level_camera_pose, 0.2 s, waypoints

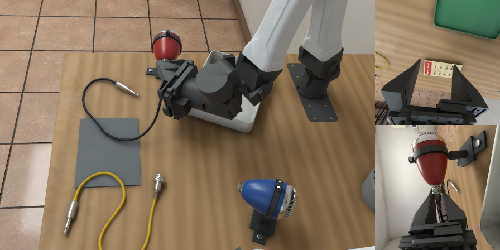R 1 586 694, -83 21 51, 25 97 0, 18. L 84 551 110, 1 100 3, 12 2 -99, 75. Camera 663, 7 74 67, 100 -9 0
R500647424417521551525597500018 L521638278501600503512502401075

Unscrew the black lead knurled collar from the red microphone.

R500647424420532551537593500015
